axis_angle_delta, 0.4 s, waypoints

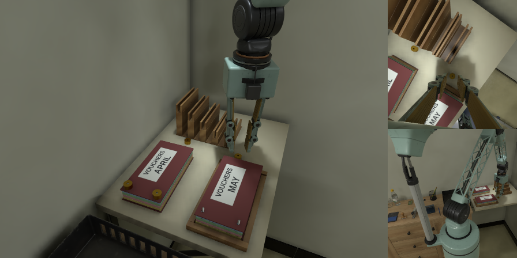R 531 -532 61, -1 2 -100, -90 -43 0, 36. Camera 423 61 510, 33 -76 -57, -92 -40 1

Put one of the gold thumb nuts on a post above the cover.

position: 0.0 0.1 -3.5; rotation: -0.95 -0.31 -0.09 1.2
